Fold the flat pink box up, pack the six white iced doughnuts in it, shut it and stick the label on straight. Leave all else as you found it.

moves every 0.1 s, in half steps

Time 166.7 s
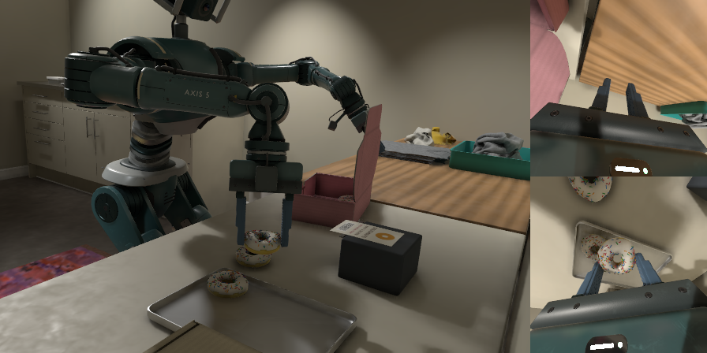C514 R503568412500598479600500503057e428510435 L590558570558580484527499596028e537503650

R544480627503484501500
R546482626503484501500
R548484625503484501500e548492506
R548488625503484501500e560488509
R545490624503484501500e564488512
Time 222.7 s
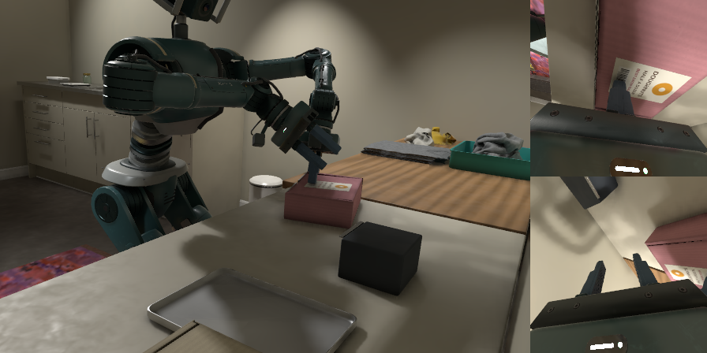C514 R538547480579557479464572559050e442512438 L534573525491595471595500470000e542495612

L497428534e494458548
L491424567500500500526e492458575
L490428589e487460599
L487436599500500500540e480470604
L485440604e473478611
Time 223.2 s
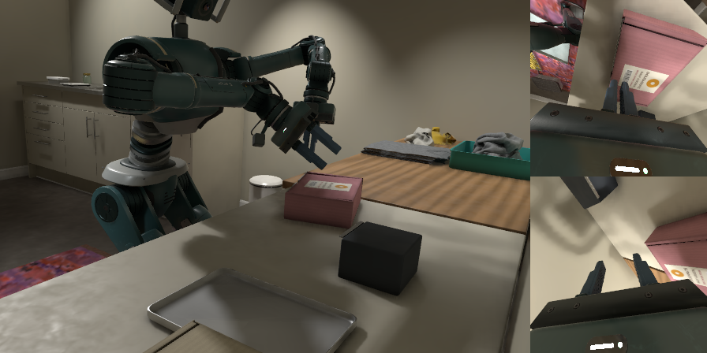C514 R538547481579557479464572559050e442512438 L532554542491595470595500470011e539485631

L484440602502500499539e468488609
L486448590e466494595
L490458574e467498577
L494476544e479498543
hold
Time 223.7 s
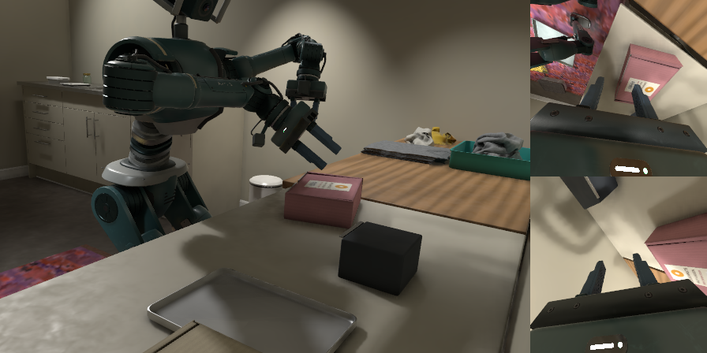C514 R538547481579557479464572559050e442512438 L528542563491595470595500470050e531483653

hold
hold
hold
hold
hold
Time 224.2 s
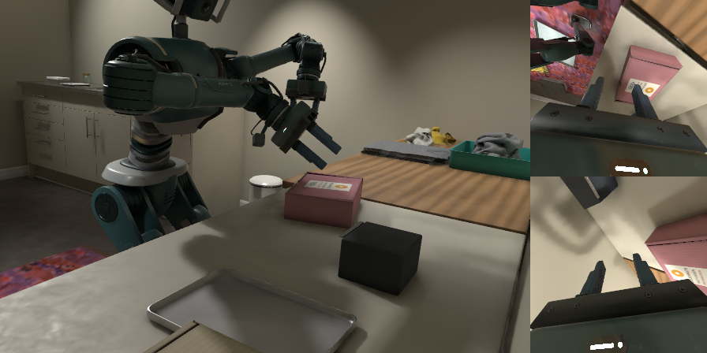C514 R538547481579557479464572559050e442512438 L528542563491595471595500470050e531483653

hold
hold
hold
hold
hold
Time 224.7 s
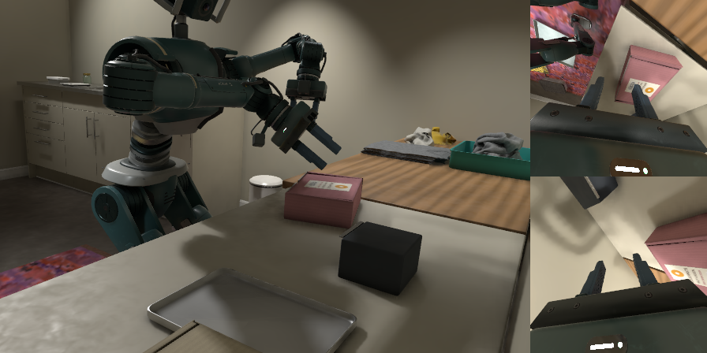C514 R538547481579557479464572559050e442512438 L528542563491595471595500470050e531483653

done
